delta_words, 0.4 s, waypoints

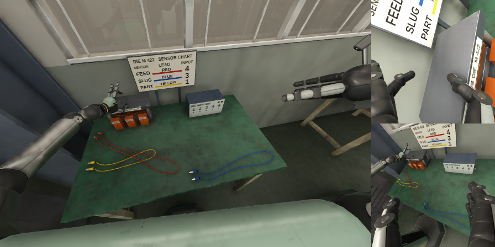R 319 224 298, -63 61 48, 75 30 60, 126, tips 0 -75 145, 23 74 147, 0 74 147, -23 74 147. L -408 518 634, 26 36 90, 25 87 -42, 60, tips 0 35 143, 23 -100 131, 0 -43 145, -23 -100 131. Base. Camera 720, -1 77 64, 100 1 0

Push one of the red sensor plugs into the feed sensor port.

R left 5 away 6 tipaway 0 L left 2 down 12 away 7 tipaway 2 tipleft 1 open 15t500515500i500497497m500500500r500497497 B503501500
